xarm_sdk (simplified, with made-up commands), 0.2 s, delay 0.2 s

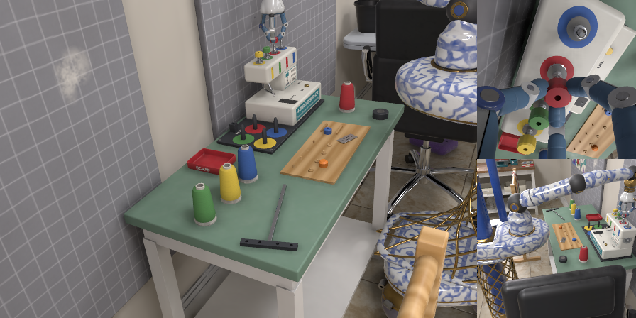R 700 -15 1018, 1 1 -100, -99 11 -1, 20, tips 0 -17 146, 16 10 146, -15 9 146. Base. Camera -97 1457 1470, 49 -71 -50, -85 -52 -10
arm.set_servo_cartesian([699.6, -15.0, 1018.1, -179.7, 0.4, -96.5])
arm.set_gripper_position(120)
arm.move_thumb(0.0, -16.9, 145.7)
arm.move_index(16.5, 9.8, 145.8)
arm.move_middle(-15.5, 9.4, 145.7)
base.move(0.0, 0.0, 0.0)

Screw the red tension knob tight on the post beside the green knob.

arm.set_servo_cartesian([700.0, -14.0, 1009.2, -179.7, 0.4, -96.5])
arm.set_gripper_position(33)
arm.move_thumb(0.0, 3.9, 133.8)
arm.move_index(-10.2, -6.0, 127.3)
arm.move_middle(11.4, -5.7, 127.7)
base.move(0.1, 0.1, 0.0)
